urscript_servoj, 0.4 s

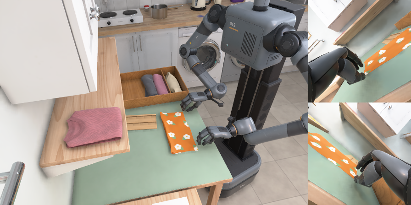R joints 22 33 -98 102 -49 -104 116, 379 -68 857, 60 -22 -77, 75 -18 63, 21, tips 17 28 123, 25 65 125, 6 65 125, -13 40 66. L joints 9 66 -69 103 -83 -44 139, 455 176 858, 62 -17 -77, -73 25 -64, 18, tips 17 -29 123, 25 -64 125, 6 -64 124, -13 -40 66. Torso joints 749. Base. Camera 956 689 1699, -34 -69 -64, -88 47 -5
servoj([0.3839, 0.5745, -1.7038, 1.7716, -0.8629, -1.8224, 2.0263]) # right
rq_move(200) # right
set_thumb([0.017, 0.028, 0.123]) # right
set_index([0.025, 0.065, 0.125]) # right
set_middle([0.006, 0.065, 0.125]) # right
set_ring([-0.013, 0.040, 0.066]) # right
servoj([0.1508, 1.1505, -1.1967, 1.7909, -1.4459, -0.7594, 2.4230]) # left
rq_move(206) # left
set_thumb([0.017, -0.029, 0.123]) # left
set_index([0.025, -0.064, 0.125]) # left
set_middle([0.006, -0.064, 0.124]) # left
set_ring([-0.013, -0.040, 0.066]) # left
set_torso([0.749])
set_base([0.000, 0.000, 0.0000])

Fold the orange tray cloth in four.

servoj([0.4106, 0.7298, -1.7033, 1.9864, -0.8188, -1.6498, 1.9339]) # right
rq_move(180) # right
set_thumb([0.017, 0.024, 0.123]) # right
set_index([0.025, 0.069, 0.125]) # right
set_middle([0.006, 0.069, 0.125]) # right
set_ring([-0.013, 0.041, 0.066]) # right
servoj([0.1585, 1.3002, -1.1797, 1.9162, -1.3814, -0.6433, 2.4199]) # left
set_base([0.000, 0.000, -0.0001])
